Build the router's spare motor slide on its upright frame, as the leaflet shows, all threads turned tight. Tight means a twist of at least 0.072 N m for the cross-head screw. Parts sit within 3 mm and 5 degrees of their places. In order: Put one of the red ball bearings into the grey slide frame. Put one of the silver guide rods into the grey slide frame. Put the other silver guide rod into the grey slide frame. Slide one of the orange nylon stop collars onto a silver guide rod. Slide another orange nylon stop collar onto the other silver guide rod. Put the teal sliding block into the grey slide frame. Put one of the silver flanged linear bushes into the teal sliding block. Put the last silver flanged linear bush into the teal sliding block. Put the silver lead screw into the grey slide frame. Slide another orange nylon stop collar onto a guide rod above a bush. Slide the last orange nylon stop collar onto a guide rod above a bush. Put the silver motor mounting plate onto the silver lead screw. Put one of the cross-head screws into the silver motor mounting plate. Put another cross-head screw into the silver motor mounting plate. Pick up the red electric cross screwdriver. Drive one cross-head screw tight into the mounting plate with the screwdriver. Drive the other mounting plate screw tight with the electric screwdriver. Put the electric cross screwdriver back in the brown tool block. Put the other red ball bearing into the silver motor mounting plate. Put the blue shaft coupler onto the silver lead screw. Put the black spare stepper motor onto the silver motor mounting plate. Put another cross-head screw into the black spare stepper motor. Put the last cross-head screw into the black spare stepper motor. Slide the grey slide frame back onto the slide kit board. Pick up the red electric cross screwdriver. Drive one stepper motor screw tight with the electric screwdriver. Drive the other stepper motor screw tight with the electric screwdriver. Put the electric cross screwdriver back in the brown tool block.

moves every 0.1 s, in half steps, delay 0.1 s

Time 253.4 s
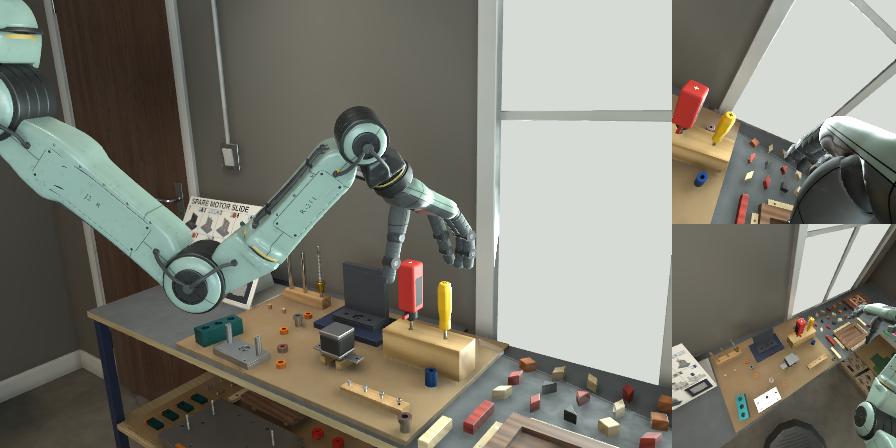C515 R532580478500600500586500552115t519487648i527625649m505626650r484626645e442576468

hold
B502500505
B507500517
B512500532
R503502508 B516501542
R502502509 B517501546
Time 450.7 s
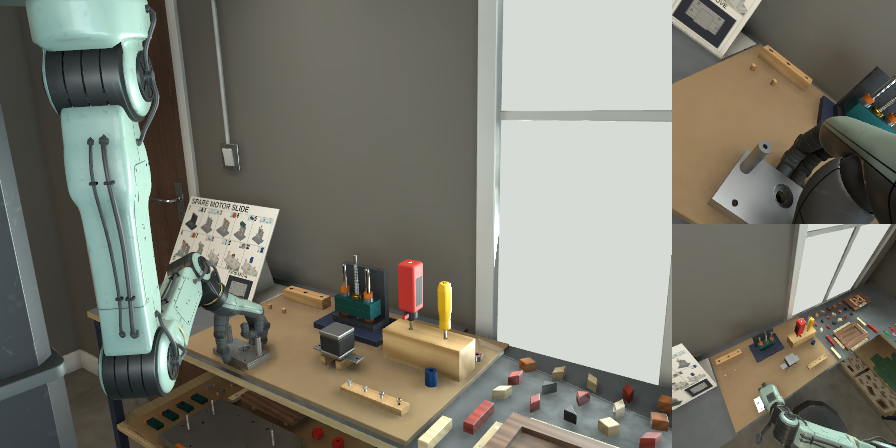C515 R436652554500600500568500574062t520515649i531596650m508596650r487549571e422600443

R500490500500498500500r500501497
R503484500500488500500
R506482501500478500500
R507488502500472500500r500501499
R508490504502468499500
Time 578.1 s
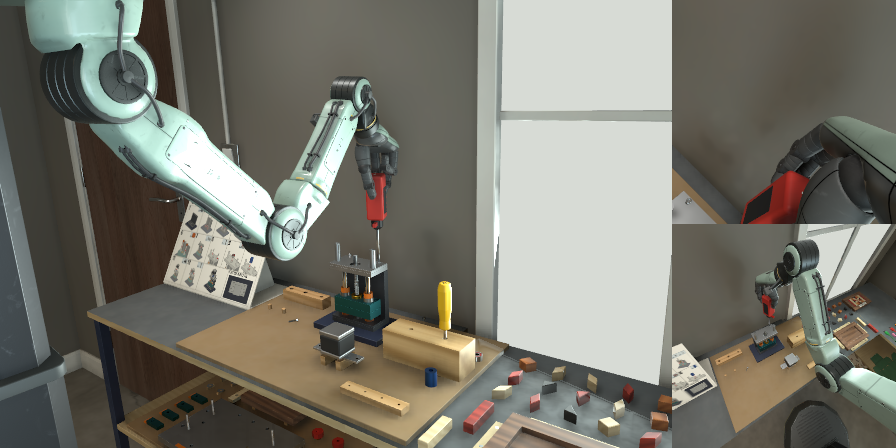C515 R519568583501600502550498586035t511527648i531579649m509584650r486552567e468569505

hold
R503508498t517532492i498490497m498481493
hold
hold
hold
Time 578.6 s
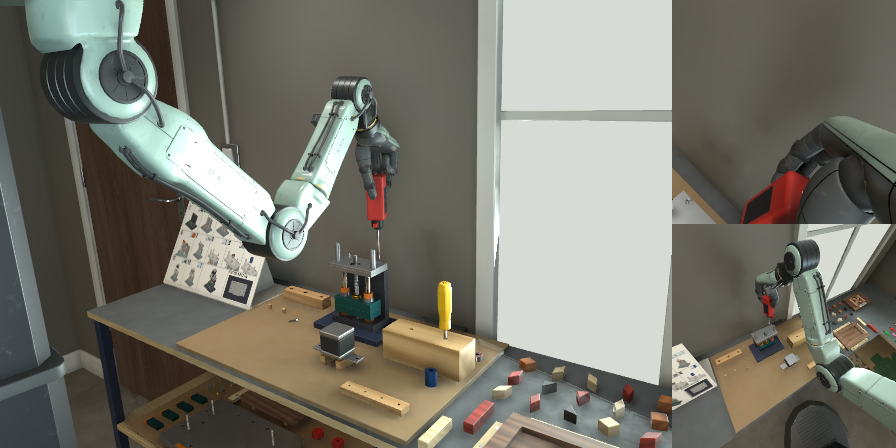C515 R520568583501600502550498586035t512527648i530579650m509584650r486552567e468569505

hold
Rt512532491i498487496m498483494
hold
hold
Rt516532491
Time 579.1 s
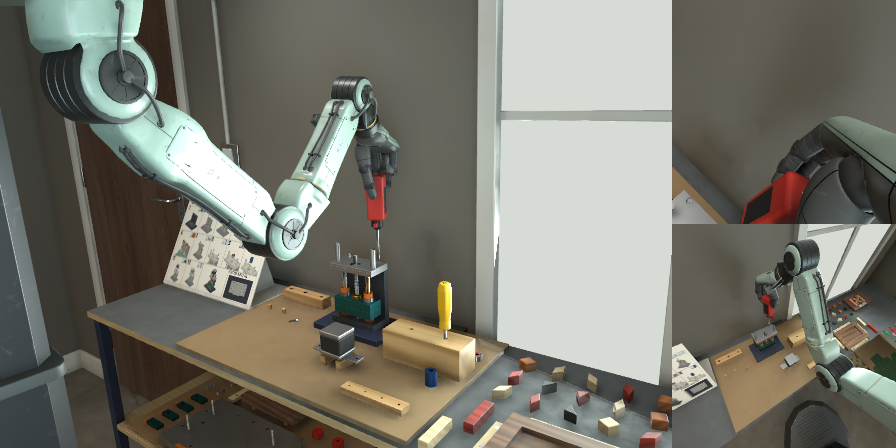C515 R519568583501600501550498587035t510527648i530578649m509585650r486552567e468569505

hold
Rt519532491m498481494
hold
Rt520533491
hold
Rt521533491
hold
Rt522533490
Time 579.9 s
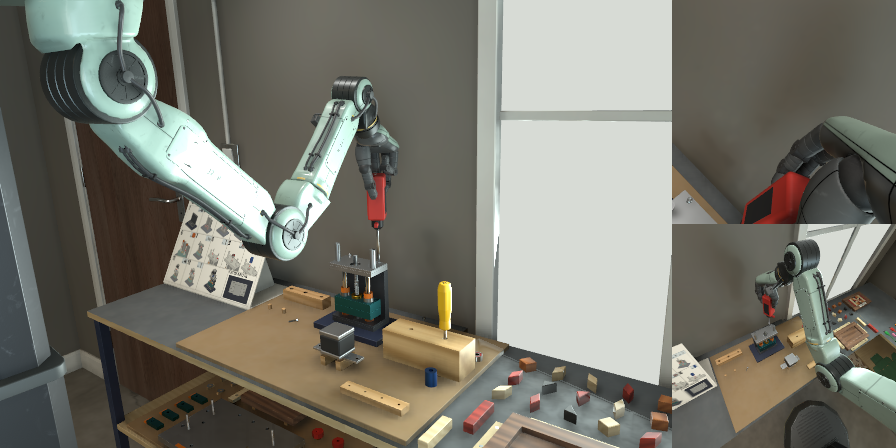C515 R519568583501600502549498587035t510527648i530578649m509585650r486552567e468569505

hold
R502508499498504501500
R502506499498496501500t522534490
R502504499500486500500
R502502499500482500500
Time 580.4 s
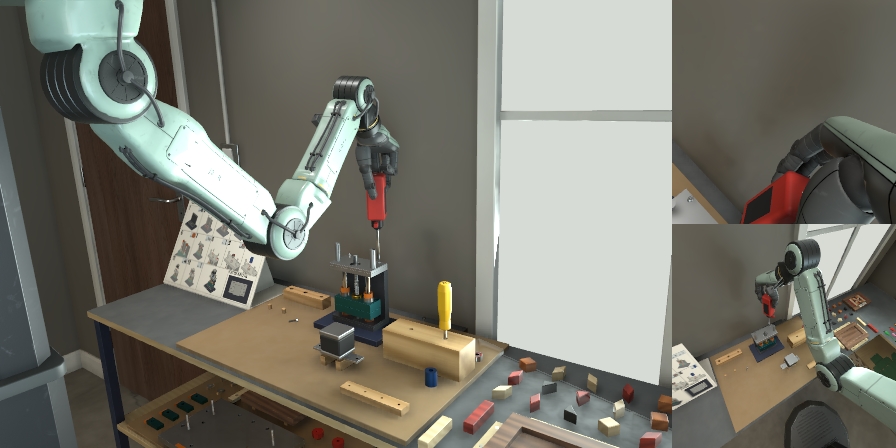C515 R519568583501600501544498590035t513527648i530579649m509584650r486552567e469568504

R500502500498482501500
R500500500498488501500
R500500500500496500500
R498498501
R498494501t514533490i498485496m499484494
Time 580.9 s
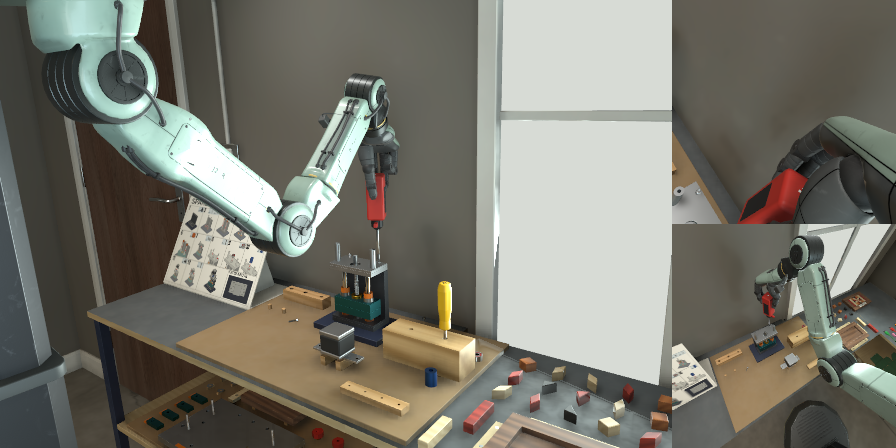C515 R520568583501600501531499595036t519526649i530580650m508583650r486552567e472567504

R500486500
R500478500
R500478500t513534489
R499478498t503532491i498486496
hold
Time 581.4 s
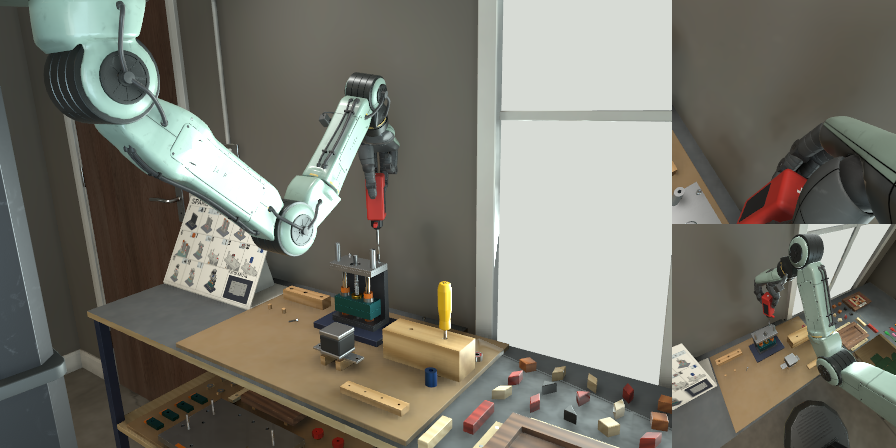C515 R520567583500600501531499595036t519526649i531581650m509583650r486552567e472567504

hold
R499488498502498499500
R496508495498492501500
R498518497498490501500
R503504500500490500500
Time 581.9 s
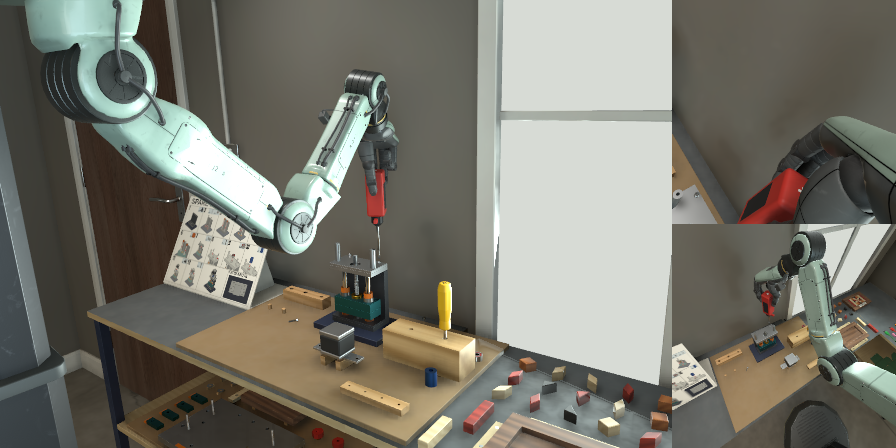C515 R520566583501600501529498596036t518527649i530581650m508583650r486552567e472566504

R500492500
R498484497498498501500
R498486497
Rt503532491
hold
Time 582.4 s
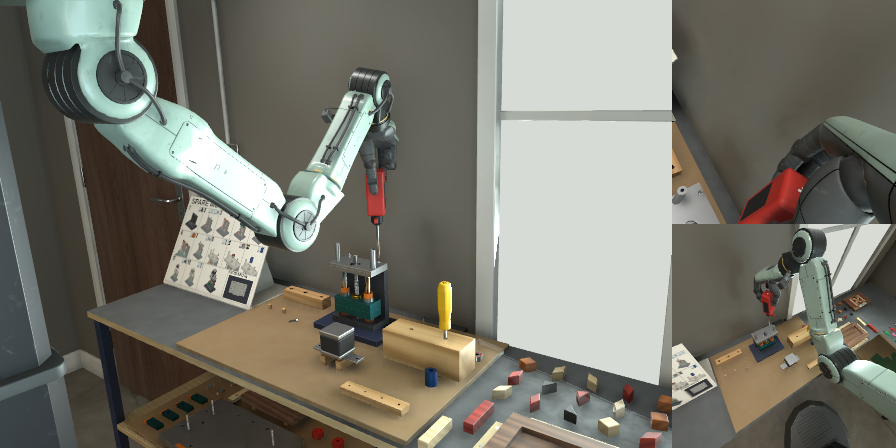C515 R520565583501600501524499597036t518527649i530581650m508583650r486552567e474565505

hold
R497494502
R492488506500504500500
R479488516500516500500
R466490528500526500500
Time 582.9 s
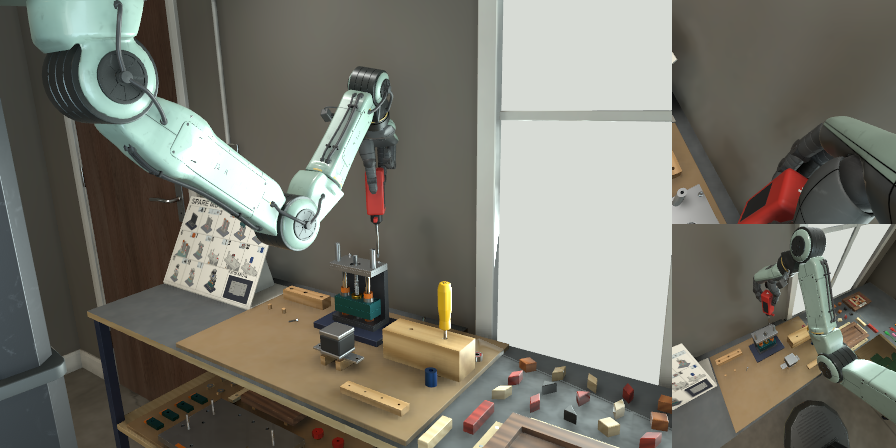C515 R519564584500600501527499596036t518527649i530581650m508583650r486552567e472565506

R457492540499532498500
R454492542500534500500
R453492541500534500500
R458492537498532501500
R467500530498526501500t502532490
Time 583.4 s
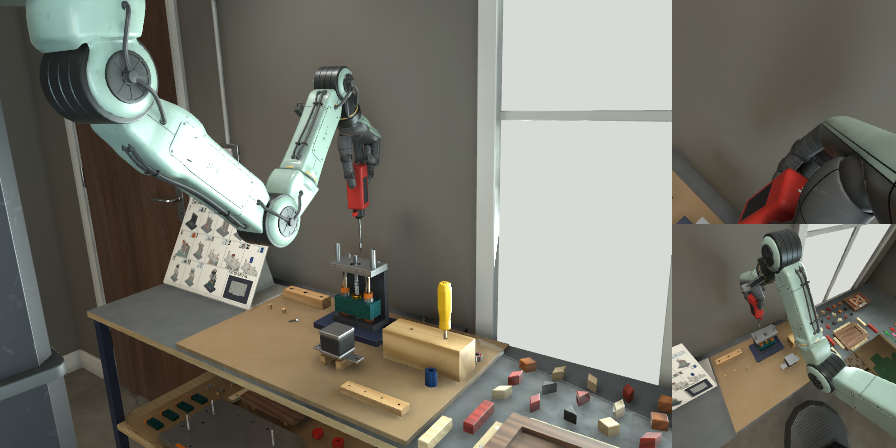C515 R508563594500600501553500585036t518527649i530581650m508583650r486552567e463565513

R480508520500516500500
R490510507500508500500
R496506501
hold
R502498499
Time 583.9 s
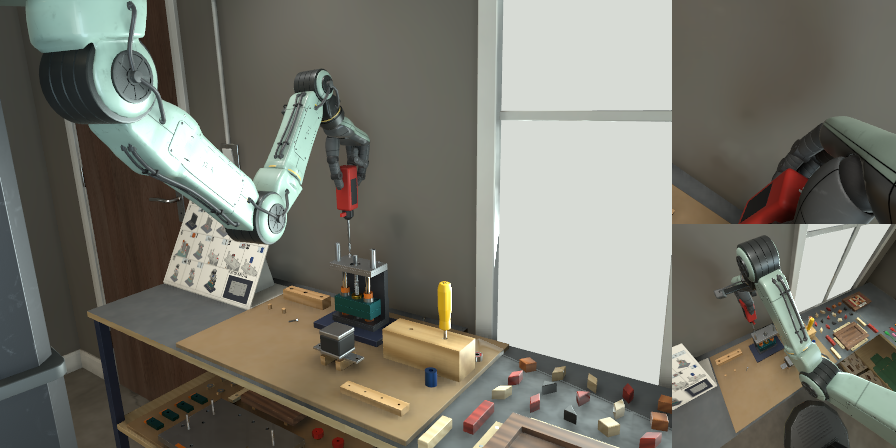C515 R503565598499600500564501577036t517527648i530581650m508583650r486552567e458565516

hold
R500498500
hold
R499502498
R500506500
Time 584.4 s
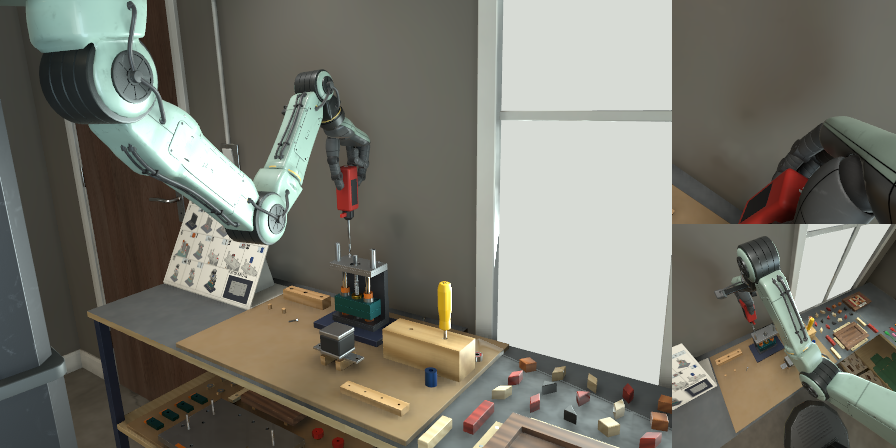C515 R503565599499600500564501577036t517527648i530581650m508583650r486552567e458565516

R500506500
R499504498
R499504498
R500504500
R500508500
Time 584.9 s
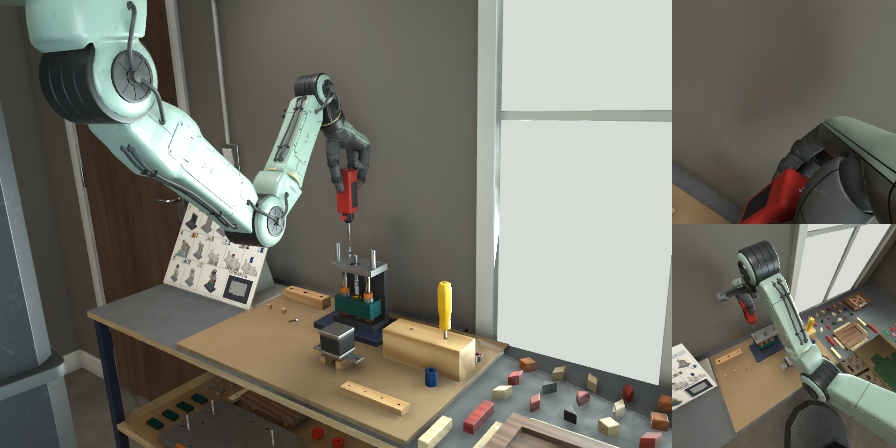C515 R503566599499600500564500577036t516527648i530581650m508583650r486552567e457566515

R500510500
hold
R500512500
hold
hold
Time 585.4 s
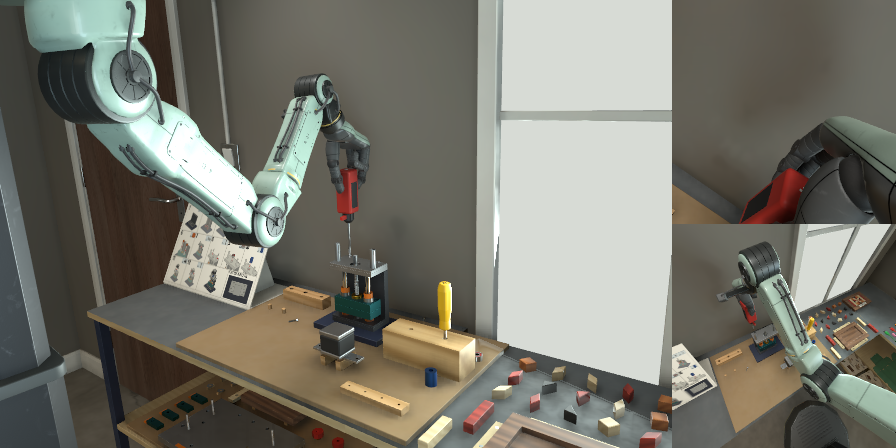C515 R503567599499600500564500577035t516527648i530581650m508583650r486552567e457566515

hold
hold
hold
hold
hold
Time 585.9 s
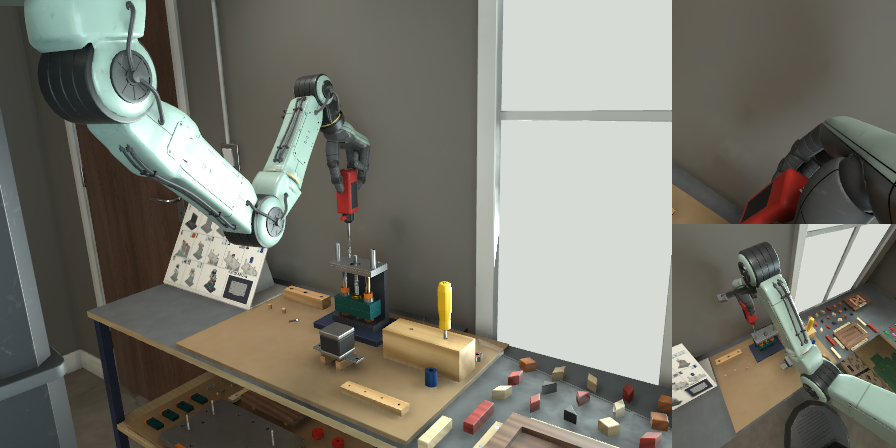C515 R503567599499600500564500577035t516527648i530581650m508583650r486552567e457566515

hold
hold
hold
hold
R502510499500500500500
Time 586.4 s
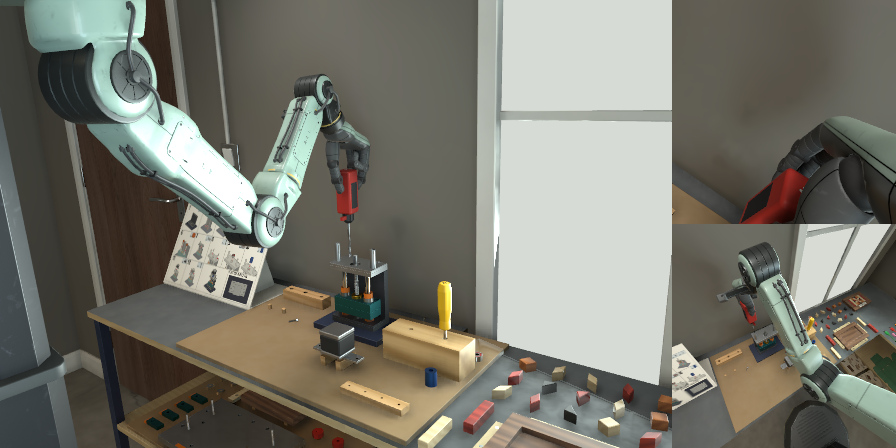C515 R503567599499600500564500577035t516527648i530581650m508583650r486552567e457566515

Rt505531491
R500512500
hold
R501514502
hold
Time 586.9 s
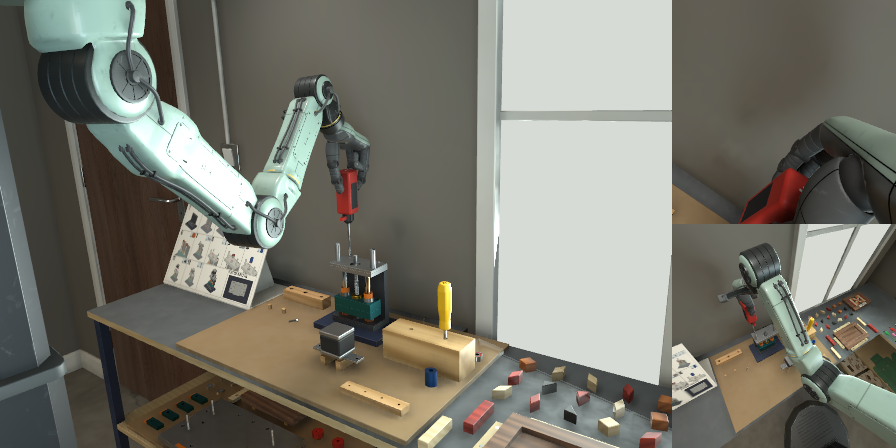C515 R503567598500600501564500577035t517527648i530581650m508583650r486552567e457566515

hold
hold
hold
hold
hold
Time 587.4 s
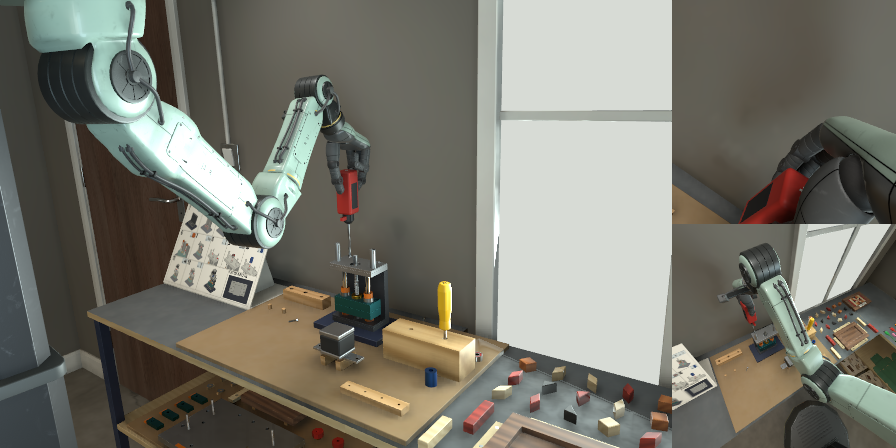C515 R503567598500600501564500577035t517527648i530581650m508583650r486552567e457566515

R500514500
hold
hold
hold
hold
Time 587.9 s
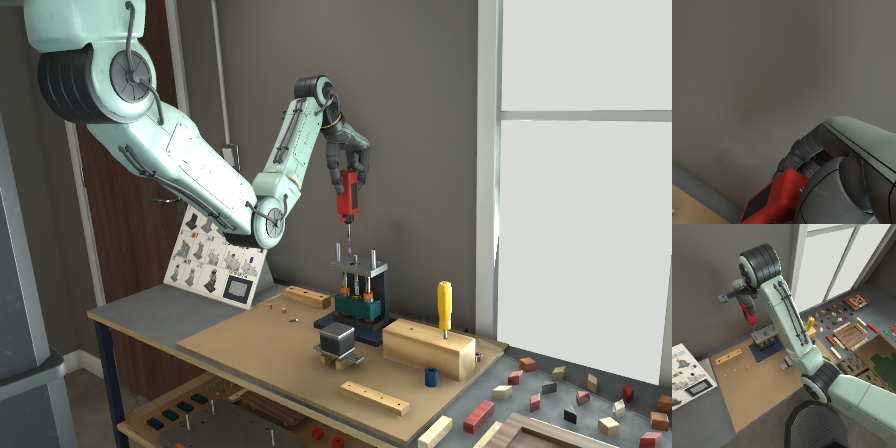C515 R503567598500600501564500577035t517527648i530581650m508583650r486552567e457566515

hold
hold
hold
hold
hold
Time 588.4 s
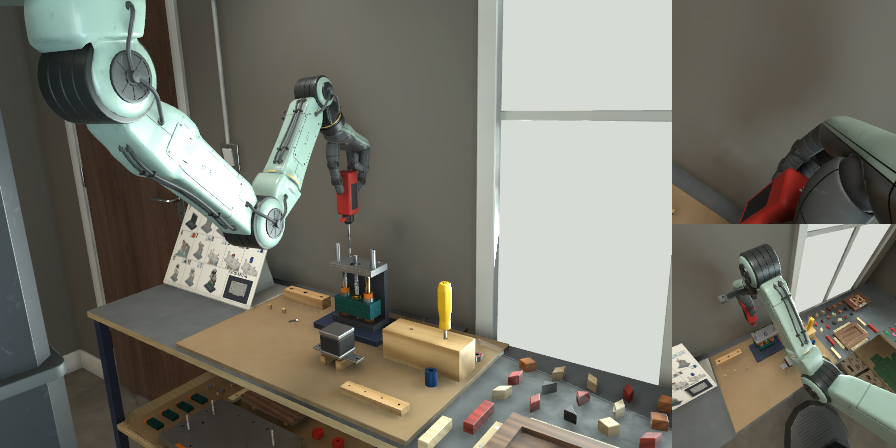C515 R503567598500600501564500577035t517527648i530581650m508583650r486552567e457566515

hold
R500512500
hold
hold
hold
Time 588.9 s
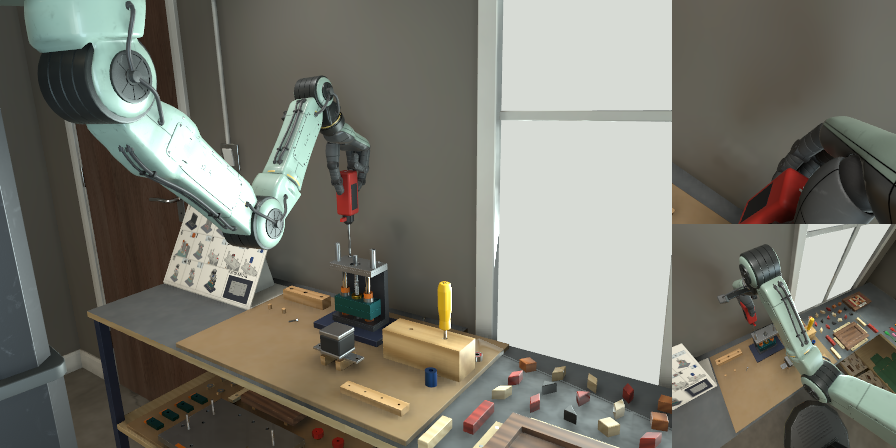C515 R503568598500600501564500577035t517527648i530581650m508583650r486552567e457566515

R501512502
hold
hold
hold
hold
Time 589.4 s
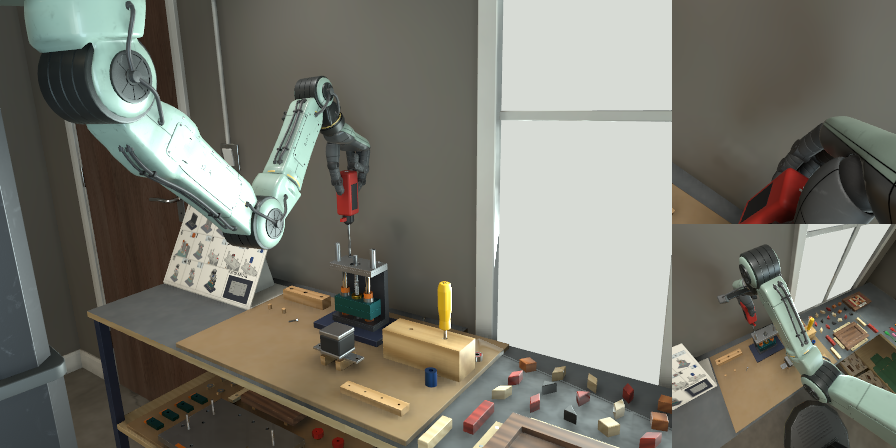C515 R503568599500600501564500577035t517527648i530581650m508583650r486552567e457566515

hold
hold
hold
hold
Rt509531491
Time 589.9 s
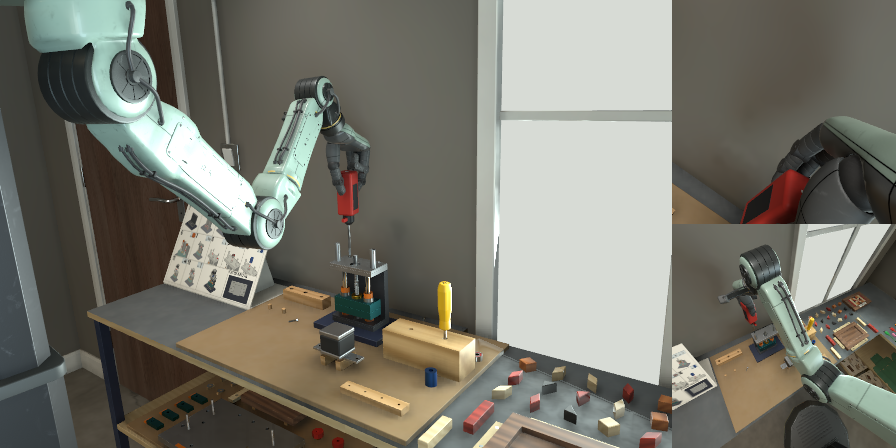C515 R503568599500600501563500577035t512527648i530579649m509584650r486552567e457567514

hold
Rt513532491
hold
hold
hold
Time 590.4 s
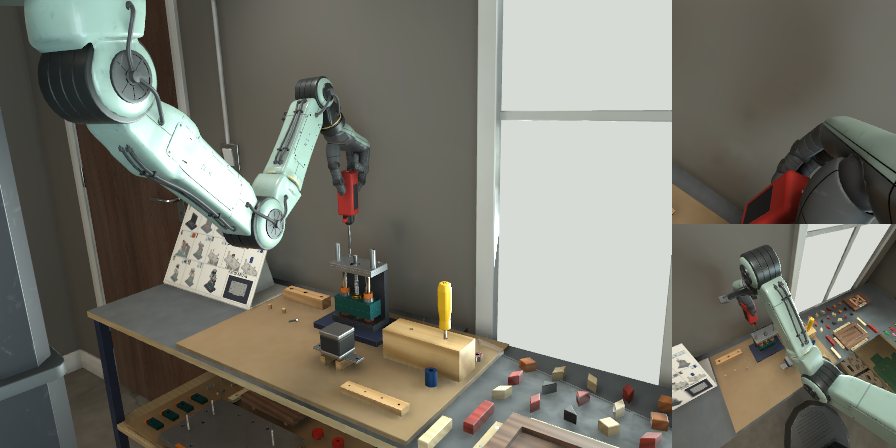C515 R503568599500600501563500578035t512527648i530579649m509584650r486552567e457567514

Rt514532491
hold
hold
hold
Rt516532491
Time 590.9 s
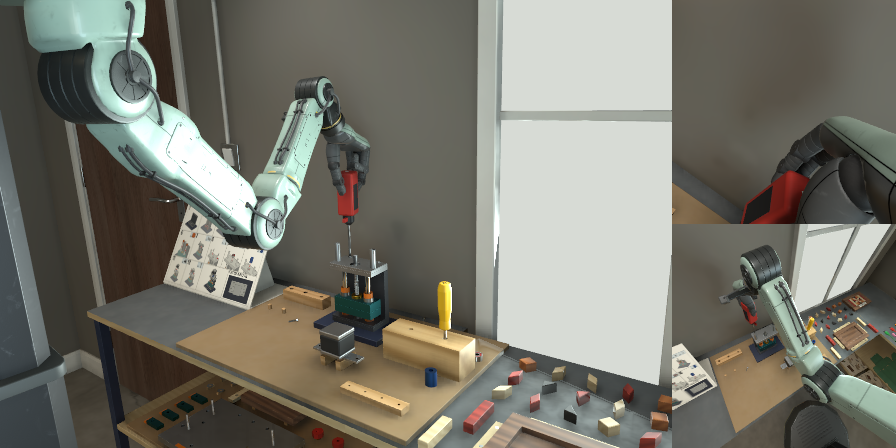C515 R503568598500600501563500578035t511527648i530579649m509584650r486552567e457567514

hold
R501510502498502501500
R501508502498494501500t517533491m498482494
R501504502499484498500
R501502502500480500500t518533491
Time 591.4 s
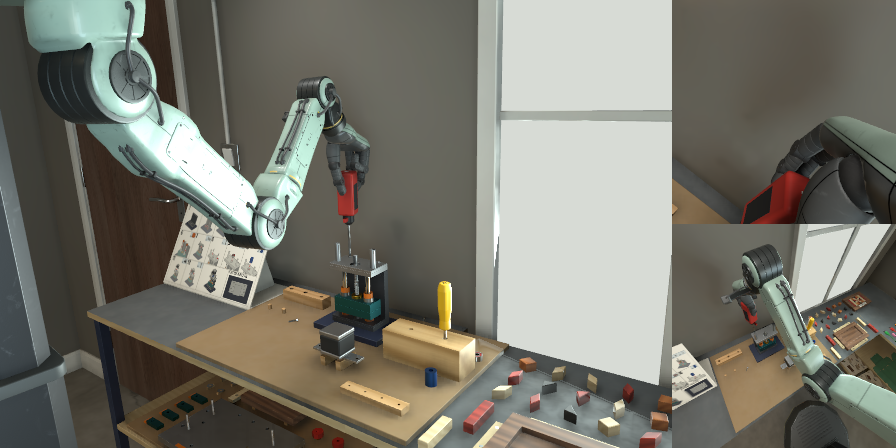C515 R503568598500600500558500581035t512527648i531579649m509584650r486552567e458567514

R500500500498482501500
R500500500498488501500t519533490i498487496
R500498500500496500500
R498498501
R498494501t509533490i498484495m499485494
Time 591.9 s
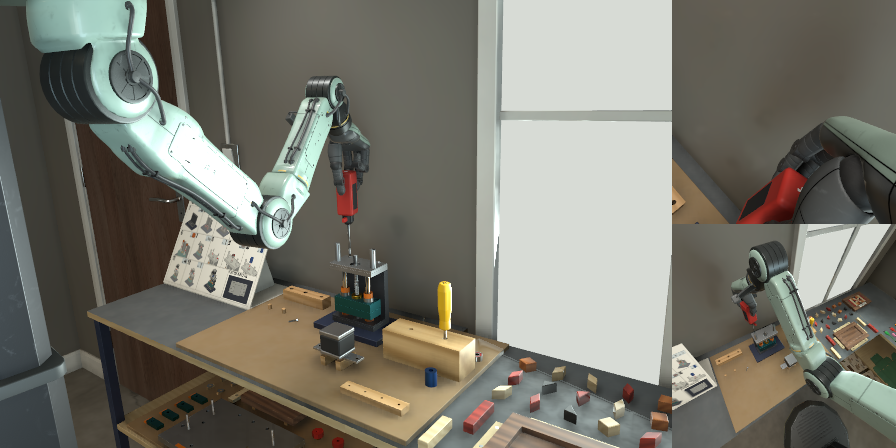C515 R503568598500600500546500589036t522526649i531581650m508582650r486552567e460566513

R498486501
R500478500t506533490
R500476500
Rt500532491i498485496m499485494
R498478497
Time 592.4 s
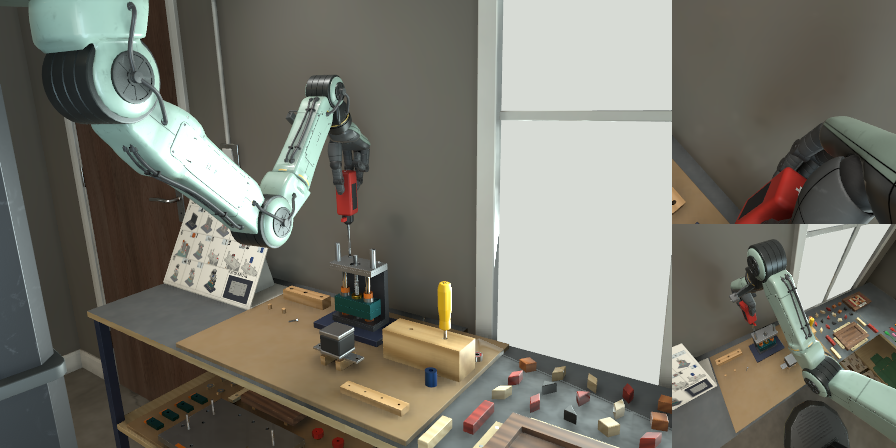C515 R503567599500600499546501589036t522526649i531581650m508582650r486552567e460566514

hold
R498502497
R496502501
R487500500
R458510494501502502500
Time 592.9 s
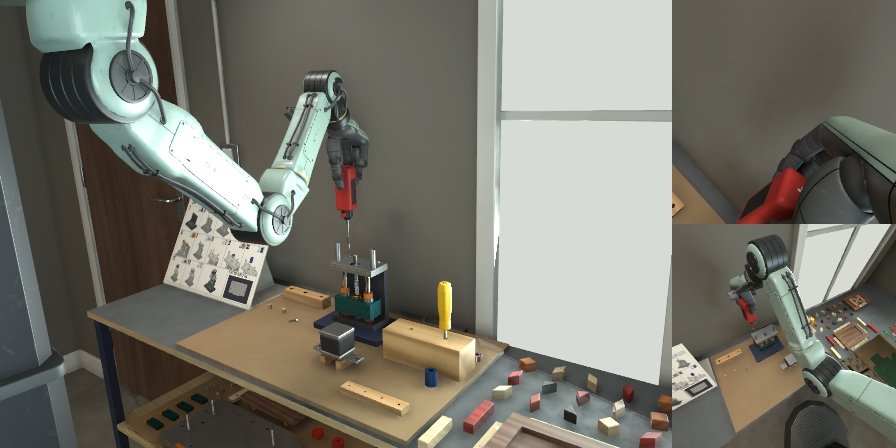C515 R502565599500600500547500588036t520527649i530581650m508582650r486552567e460565514

R434524485
R432540464503506500500t503532491
R450548445503508500500
R491546429500508500500
R531536421498506501500
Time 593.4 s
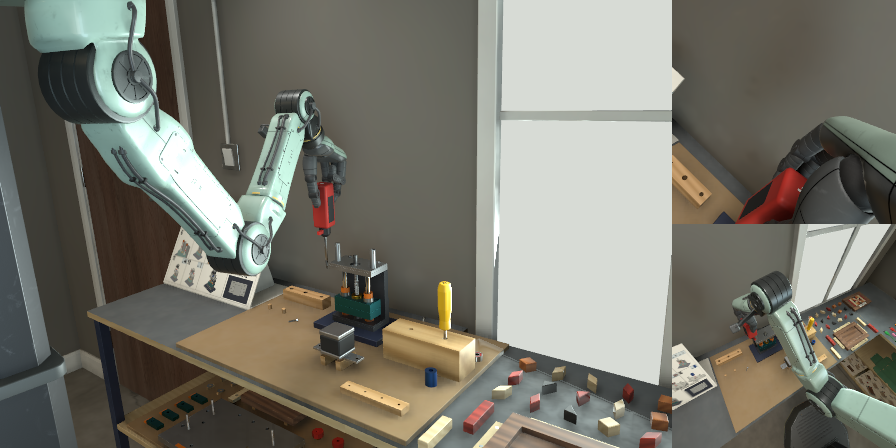C515 R488574590500600503551498586036t520527649i530581650m508582650r486552567e450576506

R558528424498506501500
R570520430498506501500
R572516433498506501500
R573516434497508500500
R573516434497508500500
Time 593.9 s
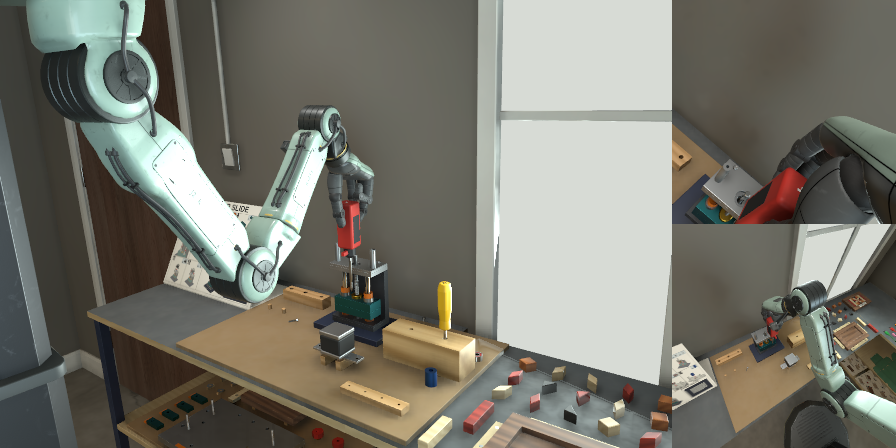C515 R505581570499600502556499583036t520527649i530581650m508582650r486552567e454584492

R572516433497506500500t504532491
R572516433499506498500
R573516434499506498500
R573516434497506500500
R568516438498506501500
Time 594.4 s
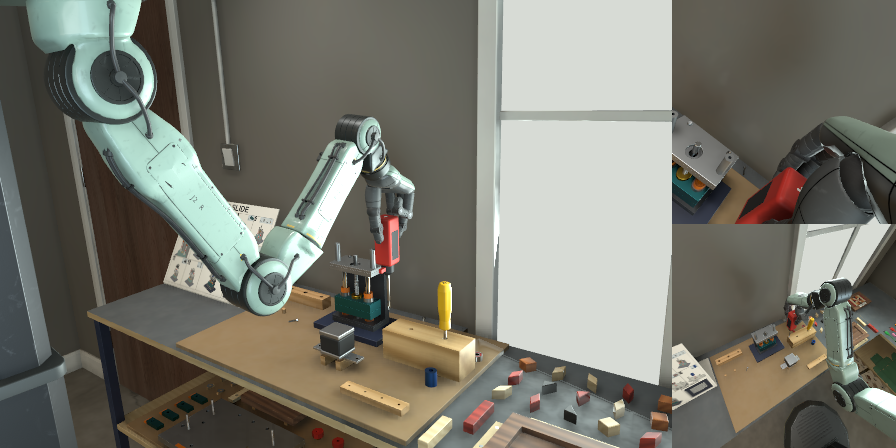C515 R526587551500600501561500579036t521527649i530582650m508582650r486552567e461585483

R549518455500506500500
R526522475
R507516490
R499508498
R498502501
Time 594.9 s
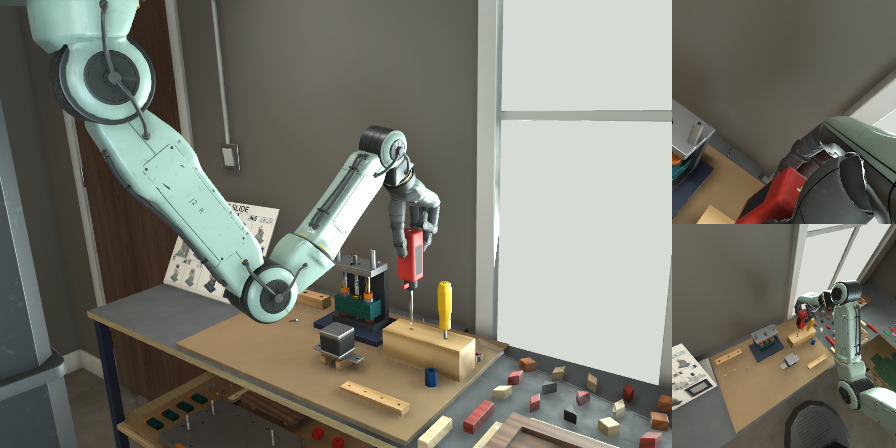C515 R535592543499600500564500577036t521527649i530582650m508582650r486552567e463586477

hold
hold
hold
R498500497
R496502495
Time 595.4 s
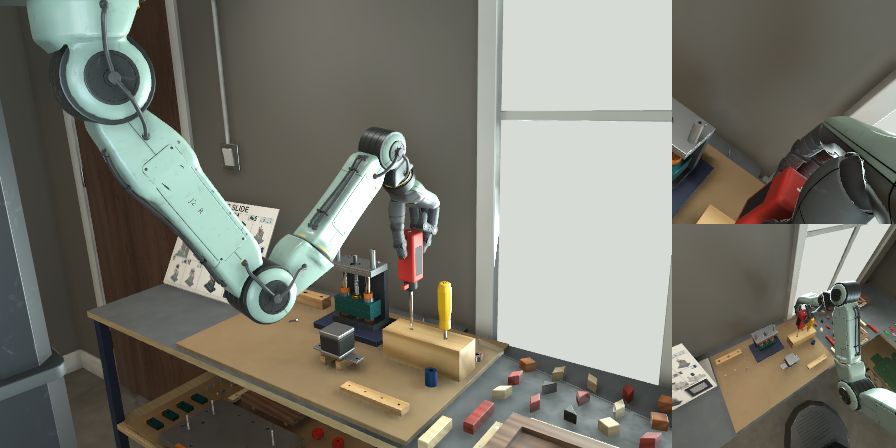C515 R535592543500600500564500577036t521527649i530582650m508582650r486552567e463586477

R498502497
R500502500
R500504500
R499504498
R499504498
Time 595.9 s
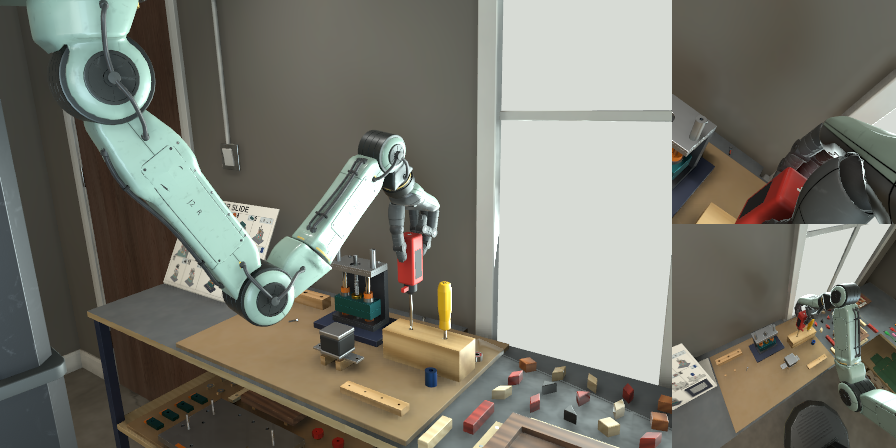C515 R535594542500600500564500577036t521527649i530582650m508582650r486552567e462587476

R500502500
R500502500
R500502500
hold
hold
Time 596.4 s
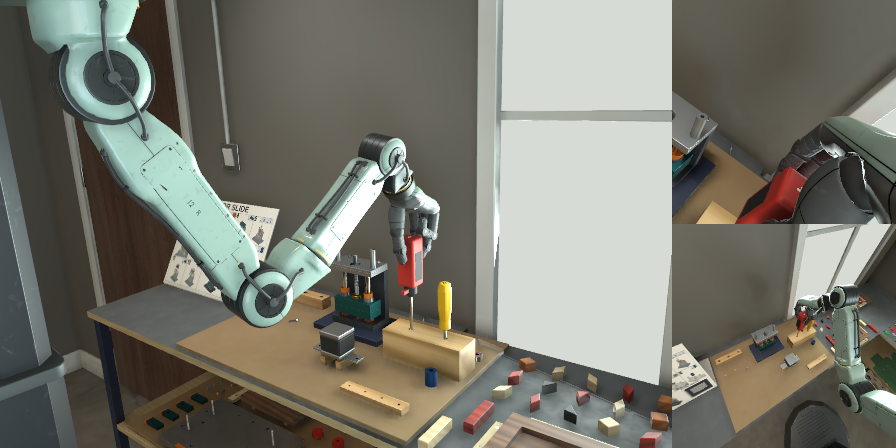C515 R535595542499600500564500577036t521527649i530582650m508582650r486552567e462587476

R499498498
hold
hold
hold
R498514501
R498532501
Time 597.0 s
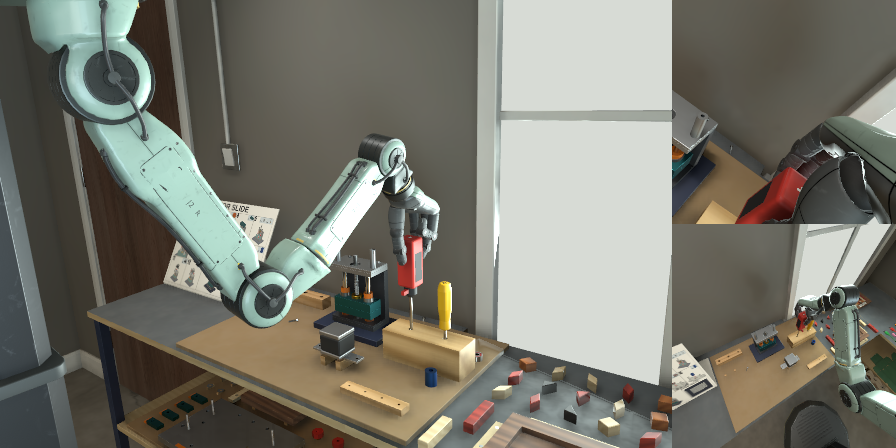C515 R535595542500600500564500577036t521527649i530582650m508582650r486552567e462587476

R500538500
R500536500
R499536498
R500530500
R500522500
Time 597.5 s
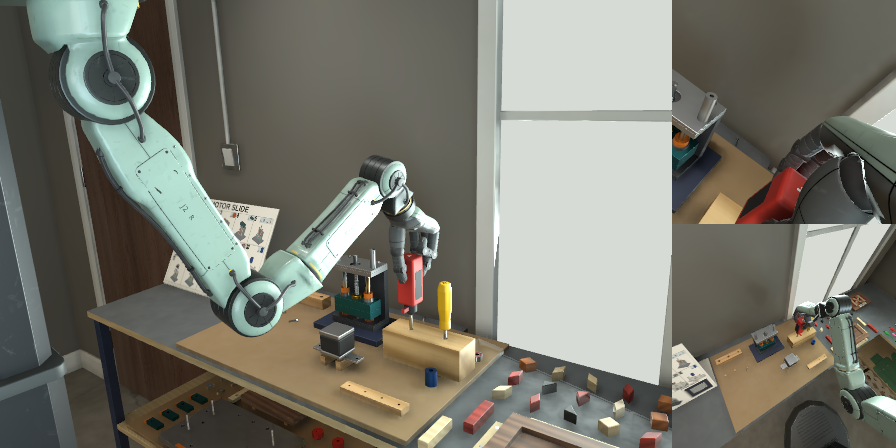C515 R535606542499600500564500577036t521527649i530582650m508582650r486552567e458590473

R499514498
R500504500
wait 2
R500498500t502525494i499488497m499489496
Rt501508499i500496499m500496499
Rt500499500i500501500m500501500
hold
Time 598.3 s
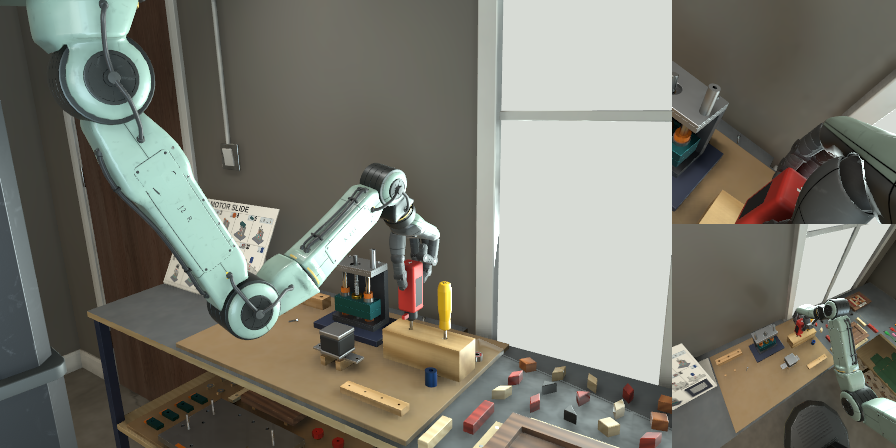C515 R535609542500600500564500577039t522524649i530583650m508583651r486552567e457591472

Ri500501500m500501500
Rt500500499i500501500m500501500
R497500500t500498500i500503500m500503500
Rt499495500i500506500m500507500r500498503
R500500500t499493500i500508500m500509499r501497507
Rt499496500i500507500r501497508
Rr500499507
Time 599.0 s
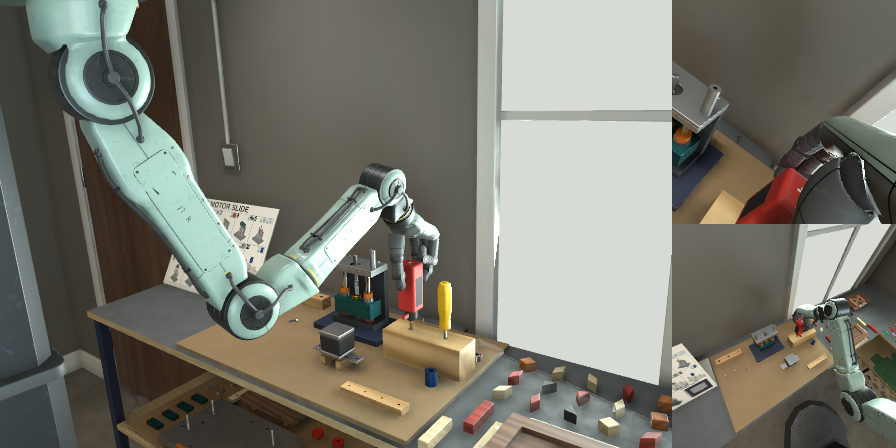C515 R535609542500600500564500577055t521518649i530592650m508593650r487549574e456591472

Rt499500500r500499505
hold
Rr500500502
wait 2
R500494500
R500486500
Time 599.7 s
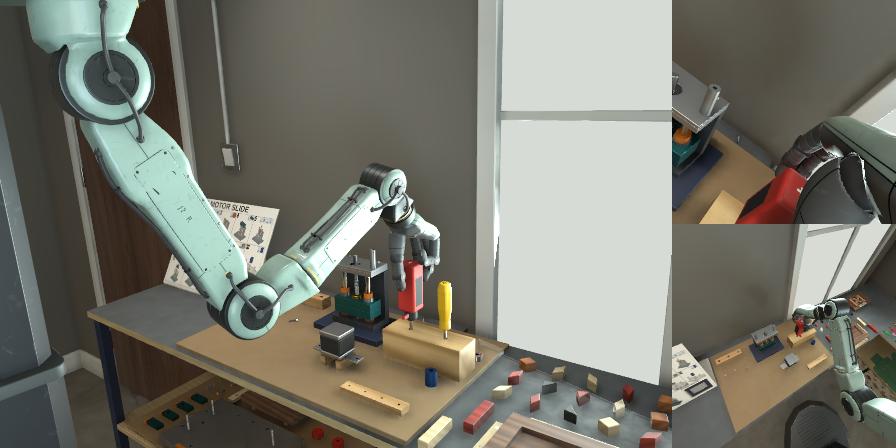C515 R535609542499600500564500577056t520518649i530594650m508594650r486549580e457591472

R500474500
R500464500
R500458500
R503456500500498500500
R518458497501492502500
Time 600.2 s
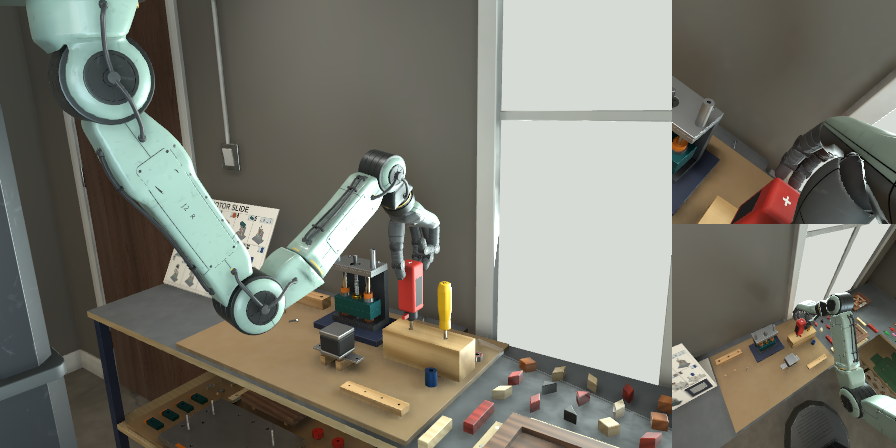C515 R535601542500600500564500577056t520518649i530594650m508594650r486549580e459589474

R532466493501486502500
R526480495501490502500
hold
hold
R497498502500500500500
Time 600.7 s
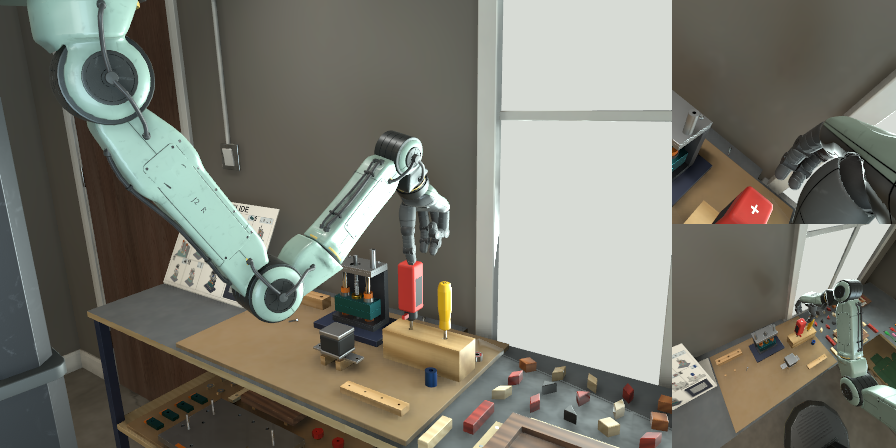C515 R540594541499600501558500581056t520518649i530594650m508594650r486549580e466585476

R498498501
Rt500497501i500505501m500495498
Rt499488502i496515502m499476485
Rt500478501i494520501m499462462
Rt500475498i493523497m500469452
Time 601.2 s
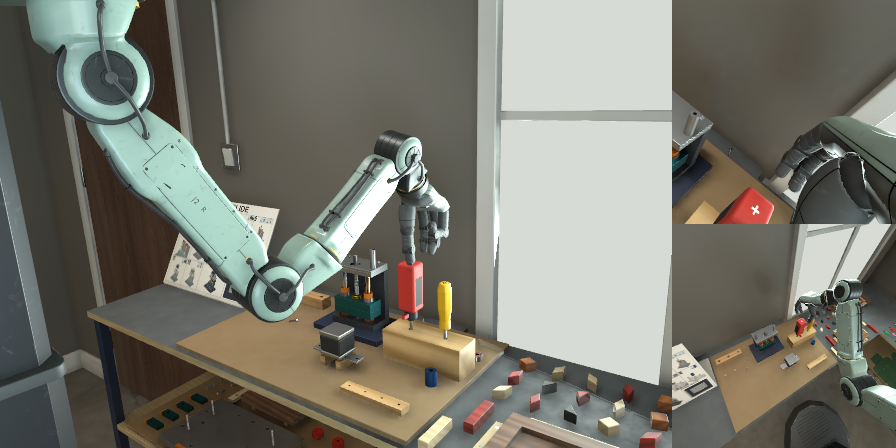C515 R540594542499600501558500582062t519509651i528605652m507575639r486549580e466585476

Rt501482497i493516496m501485464
Rt500491498m501499482
Rm500500491
hold
Rm500499497
